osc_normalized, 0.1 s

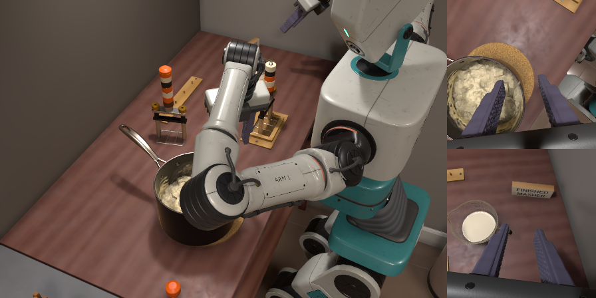R 432 -362 212, 55 -10 -83, -18 -98 0, 40. L 303 207 215, 14 -13 -98, -67 -74 0, 52. Base. Camera -90 881 941, 38 -61 -69, -85 -53 0

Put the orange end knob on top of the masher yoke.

[0.000, 0.000, 0.000, 0.000, 0.000, 0.000, 0.38, -0.012, 0.146, -0.025, 0.011, 0.010, 0.001, 0.19, 0.000, 0.000, 0.000]
